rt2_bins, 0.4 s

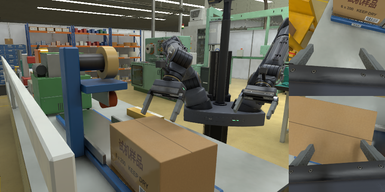R 739 -313 218, 53 -29 -80, -48 -88 0, 110. L 569 25 195, 65 -44 -62, -56 -83 -1, 110. Camera 1423 -224 431, -96 -19 -21, -19 98 0

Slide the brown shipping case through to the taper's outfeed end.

0 126 141 123 127 126 72 0 128 126 128 128 128 128 1
